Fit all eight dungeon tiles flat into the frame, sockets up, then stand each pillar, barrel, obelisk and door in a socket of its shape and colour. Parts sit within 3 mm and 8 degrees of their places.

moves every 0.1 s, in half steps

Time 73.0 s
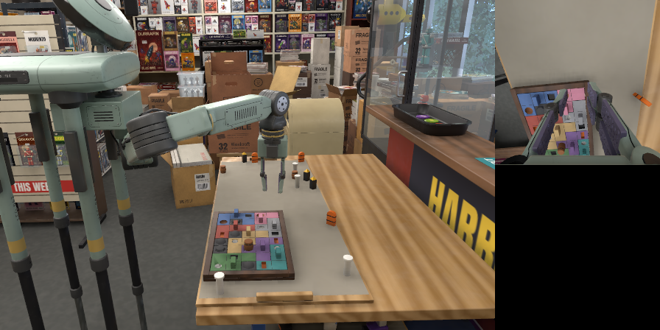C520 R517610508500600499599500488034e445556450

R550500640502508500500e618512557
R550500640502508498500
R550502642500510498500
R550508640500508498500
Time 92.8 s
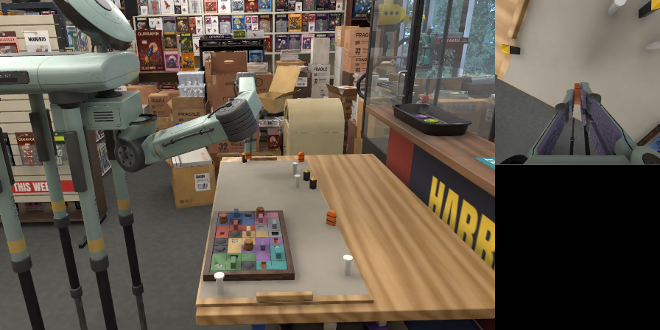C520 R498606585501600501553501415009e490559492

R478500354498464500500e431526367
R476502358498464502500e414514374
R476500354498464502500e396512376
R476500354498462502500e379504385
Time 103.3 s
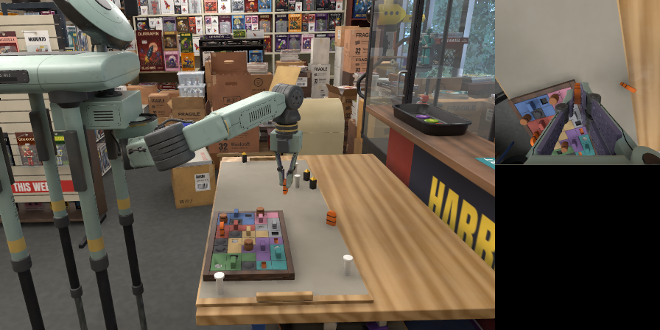C520 R525606500500600500596500471009e451564450

R466522356498470500500e407506460
R467532361498472500500e420518468
R470540367498474500500
R475544389500478500500
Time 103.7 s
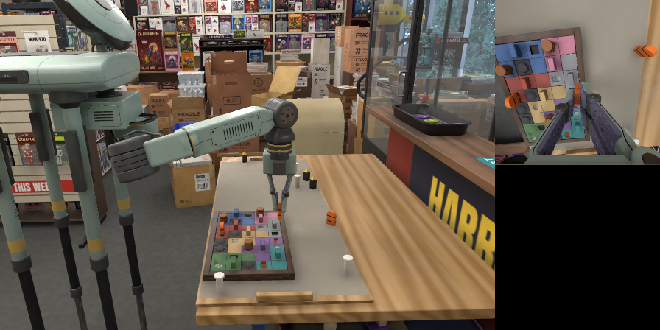C520 R518612471500600500600500491009e433568442

R482538422500484500500
R490528459498490500500
R497518482
hold
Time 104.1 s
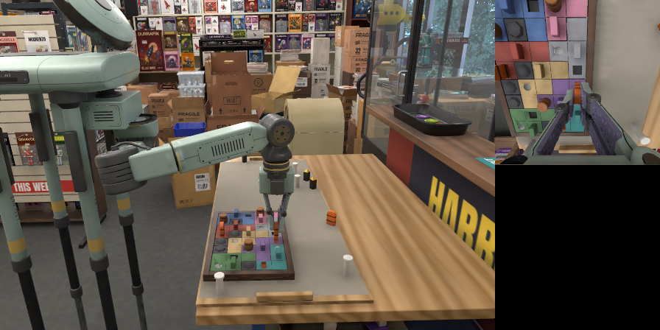C520 R515618460500600500600500499009e428572440

hold
hold
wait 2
R498500502
hold
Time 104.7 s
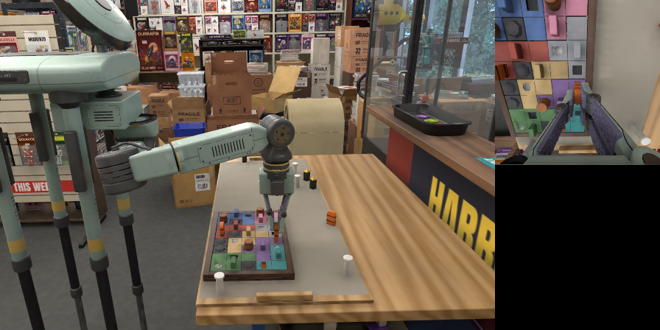C520 R515619460500600500600500499009e428572440

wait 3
R500504502
R500508502
R500510500
R500510500
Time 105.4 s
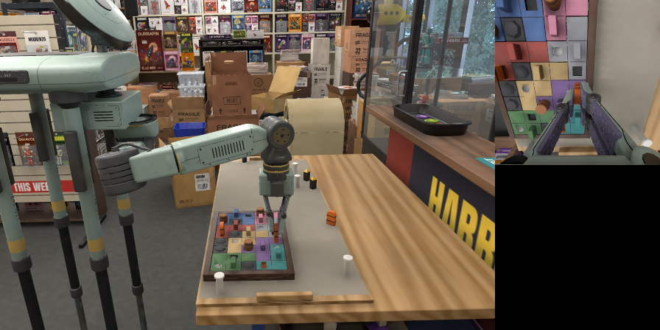C520 R515620460500600500600500499009e428573440

R500510500
R500510500
R500510500
R500510502
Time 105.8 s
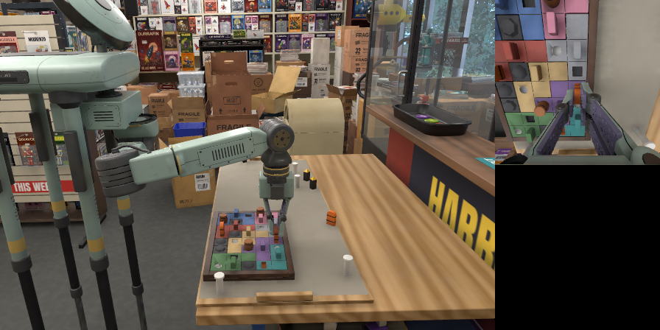C520 R515622460500600500600500499009e428574440

hold
R498500500
hold
hold
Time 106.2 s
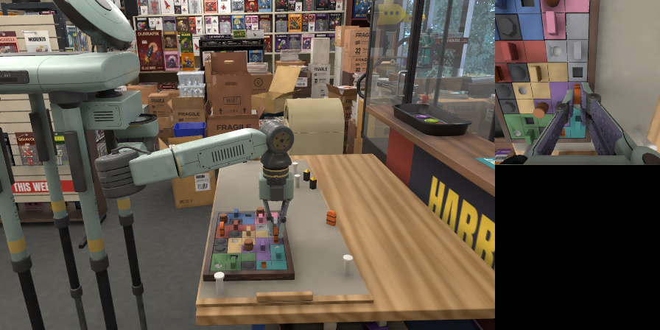C520 R515622461500600500600500499009e428574440

hold
R500500500500500502510
R500500500500500502507
hold
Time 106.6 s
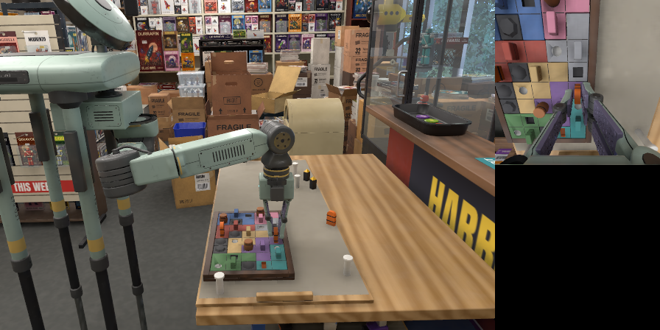C520 R515622461500600500600500499016e428574440

hold
R500498500
R500486500
R502472500
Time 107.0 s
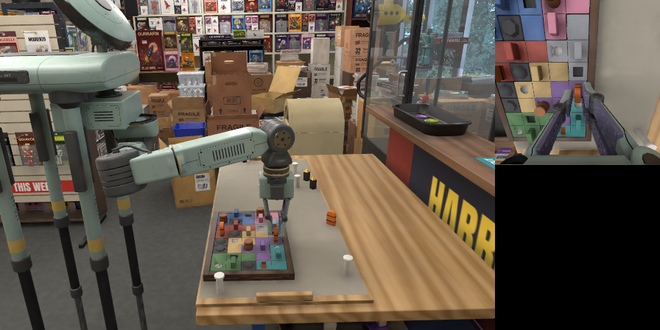C520 R515621461500600500600500499016e428574440

R502458502
R505454503500496500506
R522462515500486500500
R549480531500472500500
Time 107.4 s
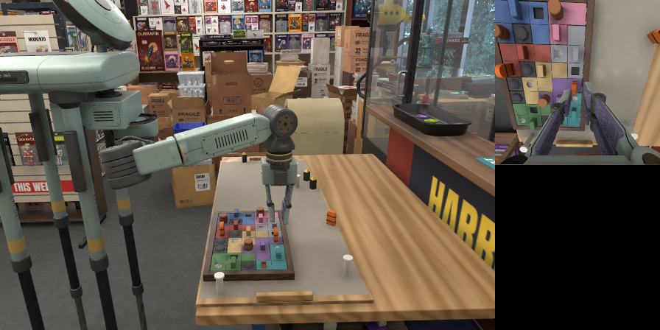C520 R518612463500600500600500505022e431570441

R581496552500454500500
R604502569500440500500
R617508579500434498500
R619514579500432498500
